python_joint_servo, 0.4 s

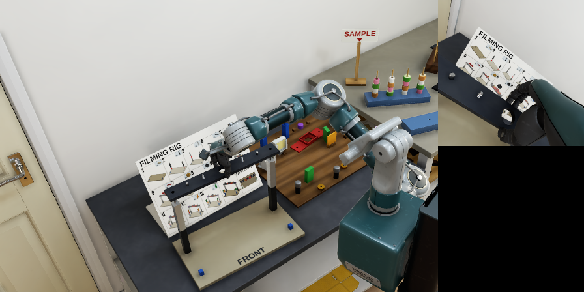R joints 122 6 -93 86 84 -98 95, 535 105 1071, 2 -1 -100, 94 -33 2, 44, tips 15 17 124, 24 76 125, 6 76 125, -10 42 56, -22 41 51. Torso joints 558. Base. Camera -286 852 2085, 57 -52 -64, -73 -67 -11
arm.servo_j([2.131, 0.111, -1.626, 1.497, 1.458, -1.707, 1.653])
arm.gripper.move(0.044)
arm.move_thumb(0.015, 0.017, 0.124)
arm.move_index(0.024, 0.076, 0.125)
arm.move_middle(0.006, 0.076, 0.125)
arm.move_ring(-0.010, 0.042, 0.056)
arm.move_little(-0.022, 0.041, 0.051)
torso.move(0.558)
base.move(0.000, 0.000, 0.000)

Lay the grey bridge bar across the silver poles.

arm.servo_j([2.118, 0.113, -1.632, 1.509, 1.446, -1.700, 1.668])
arm.gripper.move(0.029)
arm.move_thumb(0.018, 0.051, 0.114)
arm.move_index(0.022, 0.058, 0.121)
arm.move_middle(0.005, 0.059, 0.120)
arm.move_little(-0.021, 0.041, 0.051)
